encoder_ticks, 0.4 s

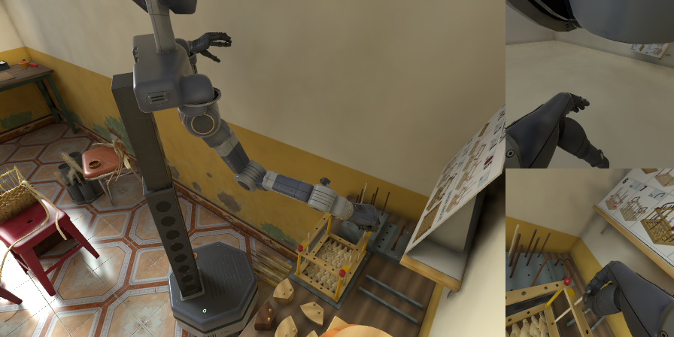R joints 9 29 52 82 18 -65 -50, 517 -498 221, 28 -4 -96, 92 -27 28, 0, tips 16 43 122, 16 60 127, 5 51 122, -10 40 66, -21 39 60. L joints 91 33 6 135 118 -94 -41, 280 317 601, 89 -2 -45, -35 58 -73, 96, tips 15 12 123, 21 -106 124, 4 -106 125, -13 -107 122, -28 -104 102. Torso joints 764. Base. Camera -6 -992 980, 23 76 -62, 95 -32 -5
2149,2377,2635,2985,2250,1313,1481,0,16,43,122,16,60,127,5,51,122,-10,40,66,-21,39,60,3087,2422,2116,3580,3388,980,1584,96,15,12,123,21,-106,124,4,-106,125,-13,-107,122,-28,-104,102,764,0,0,2048

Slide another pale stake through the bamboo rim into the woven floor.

2148,2372,2636,2978,2255,1324,1476,0,16,45,122,16,59,126,4,49,122,-10,40,66,-21,39,60,3087,2421,2116,3580,3388,980,1583,96,15,12,123,21,-106,124,4,-106,125,-13,-107,122,-28,-104,102,764,0,0,2048
